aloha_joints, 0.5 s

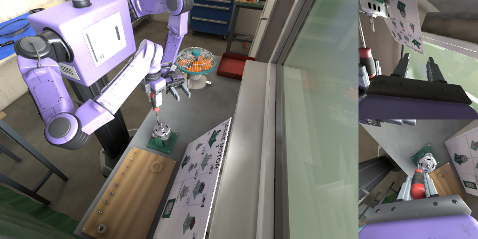R joints 66 33 113 121 -49 -139 -117, 384 -71 232, 0 0 -100, 95 -30 0, 30. L joints 112 -6 8 128 -70 122 -54, 445 68 174, 80 -60 -6, 60 80 -1, 46. Torso joints 828. Base. Camera 721 -513 755, -29 58 -76, 89 46 1
[1.954, -0.112, 0.139, 2.239, -1.221, 2.138, -0.940, 0.49, 1.153, 0.580, 1.980, 2.113, -0.859, -2.429, -2.046, 0.32, 0.828, 0.000, 0.000, 0.000]

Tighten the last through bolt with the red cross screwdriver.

[1.956, -0.112, 0.139, 2.239, -1.220, 2.136, -0.938, 0.49, 1.302, 0.630, 1.831, 2.118, -0.930, -2.200, -1.541, 0.00, 0.827, 0.000, 0.000, 0.000]
